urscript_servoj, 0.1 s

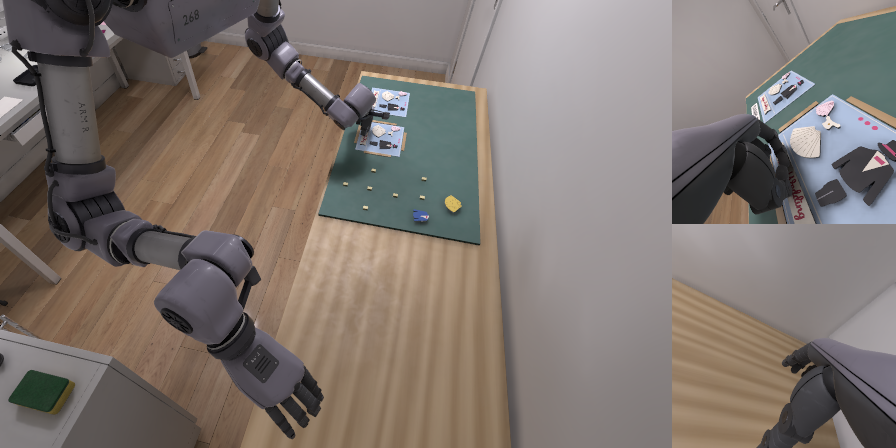R joints 1 26 110 22 -73 9, 486 -386 1040, 0 0 -100, 100 0 0, 96, tips 15 -12 123, 26 105 124, 5 106 125, -16 106 122, -40 102 103. L joints -27 13 94 -22 -83 121, 178 455 836, 0 0 -100, 35 -94 0, 0, tips 15 -43 108, 21 -53 109, 5 -44 67, -12 -41 60, -27 -39 54. Torso joints 720. Base. Camera 627 -488 1654, -31 53 -79, 84 53 3
servoj([0.0158, 0.4531, 1.9255, 0.3796, -1.2667, 0.1599]) # right
rq_move(0) # right
set_thumb([0.015, -0.012, 0.123]) # right
set_index([0.026, 0.105, 0.124]) # right
set_middle([0.005, 0.106, 0.125]) # right
set_ring([-0.016, 0.106, 0.122]) # right
set_little([-0.040, 0.102, 0.103]) # right
servoj([-0.4745, 0.2214, 1.6380, -0.3816, -1.4538, 2.1059]) # left
rq_move(255) # left
set_thumb([0.015, -0.043, 0.108]) # left
set_index([0.021, -0.053, 0.109]) # left
set_middle([0.005, -0.044, 0.067]) # left
set_ring([-0.012, -0.041, 0.060]) # left
set_little([-0.027, -0.039, 0.054]) # left
set_torso([0.720])
set_base([0.000, 0.000, 0.0000])

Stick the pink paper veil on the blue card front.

servoj([-0.4712, 0.2294, 1.6424, -0.3733, -1.4605, 2.1032]) # left
rq_move(254) # left
set_thumb([0.015, -0.045, 0.107]) # left
set_index([0.021, -0.052, 0.108]) # left
set_base([0.000, 0.000, -0.0003])
